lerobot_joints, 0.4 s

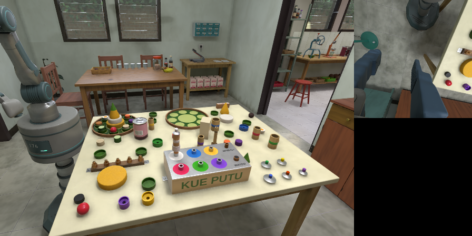R joints -16 12 111 -2 58 5, 473 120 286, -1 -4 -100, -22 98 -3, 70. Torso joints 269. Base. Camera 1065 879 694, -89 -3 -45, -4 100 1
{"j1.pos": -16.1, "j2.pos": 12.4, "j3.pos": 110.6, "j4.pos": -2.1, "j5.pos": 58.1, "j6.pos": 4.7, "grip.pos": 78, "t1.pos": 269.2, "forward.pos": 0.0, "left.pos": 0.0, "turn_left.pos": 0.0}

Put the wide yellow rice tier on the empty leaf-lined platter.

{"j1.pos": -24.5, "j2.pos": 15.7, "j3.pos": 110.7, "j4.pos": -3.4, "j5.pos": 56.4, "j6.pos": 3.7, "grip.pos": 78, "t1.pos": 269.2, "forward.pos": 0.0, "left.pos": 0.0, "turn_left.pos": 0.0}
